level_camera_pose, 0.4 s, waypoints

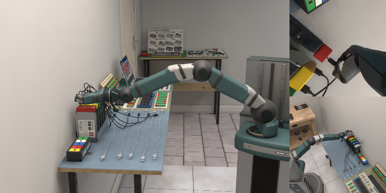R -327 456 1544, -77 1 64, -64 -2 -77, 0, tips 18 38 106, 19 52 108, 7 46 62. Base. Camera 681, -1 29 96, 100 2 0
R418614636423501564436498423000t500500500i500500500m500500500 B500500500

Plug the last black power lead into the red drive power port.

R418616636423497564436496423000t502512493i503488492
